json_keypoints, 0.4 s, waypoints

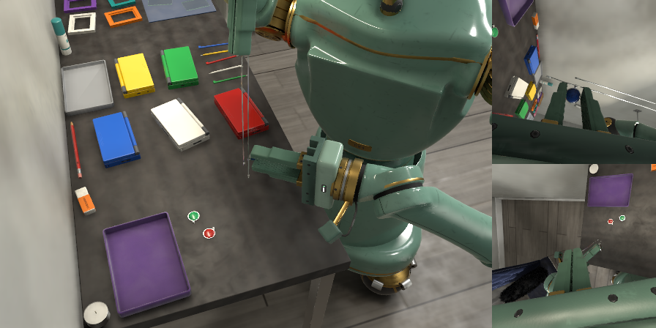R 582 -101 1179, 41 12 -90, -42 -85 -31, 0. L 566 -78 968, 12 -99 -4, 10 -3 99, 21. Camera 1016 137 1515, -59 -31 -75, -46 89 -1
{"right": {"points": [533.0, -115.8, 1287.5, 586.8, -92.1, 1182.4, 578.2, -109.6, 1176.1]}, "left": {"points": [551.9, 41.4, 973.3, 568.4, -78.2, 988.8, 564.4, -77.0, 948.0]}}

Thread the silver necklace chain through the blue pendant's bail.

{"right": {"points": [533.4, -116.4, 1241.9, 587.8, -90.5, 1137.4, 577.7, -111.7, 1129.8]}, "left": {"points": [548.0, 42.6, 1034.3, 564.3, -77.0, 1047.8, 560.7, -75.9, 1010.8]}}
